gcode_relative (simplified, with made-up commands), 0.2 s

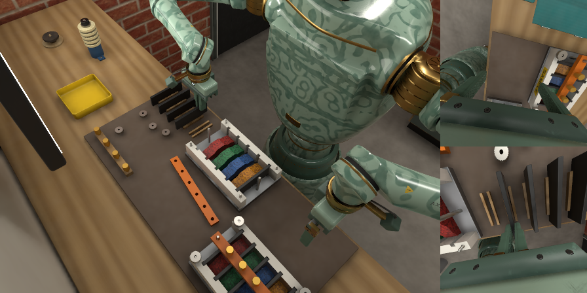R 347 -220 863, 0 0 -100, 1 -100 0, 7. L 404 283 955, 0 0 -100, 100 -1 0, 110. Base. Camera 737 325 1597, -37 -43 -82, -76 65 1

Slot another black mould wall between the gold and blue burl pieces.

T1 G91 G1 X0.5 Y2.5 Z26.8 A0.0 B0.0 C0.0 S0.0
